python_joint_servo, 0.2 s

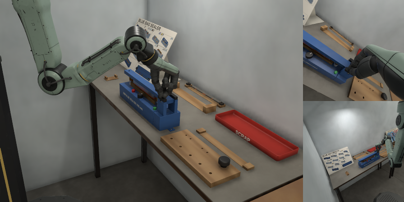R joints 43 3 122 22 -94 -31, 466 -234 153, 1 0 -100, 100 -8 1, 0, tips 19 50 148, 30 59 150, 8 60 149, -14 49 74. Torso joints 686. Base. Camera -225 -1154 671, 51 74 -43, 83 -56 2
arm.servo_j([0.754, 0.044, 2.137, 0.390, -1.636, -0.533])
arm.gripper.move(0.000)
arm.move_thumb(0.019, 0.050, 0.148)
arm.move_index(0.030, 0.059, 0.150)
arm.move_middle(0.008, 0.060, 0.149)
arm.move_ring(-0.014, 0.049, 0.074)
torso.move(0.686)
base.move(0.000, 0.000, 0.000)

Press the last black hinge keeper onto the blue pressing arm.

arm.servo_j([0.752, 0.035, 2.118, 0.384, -1.615, -0.541])
arm.move_thumb(0.020, 0.053, 0.148)
arm.move_index(0.030, 0.060, 0.149)
arm.move_ring(-0.014, 0.049, 0.072)
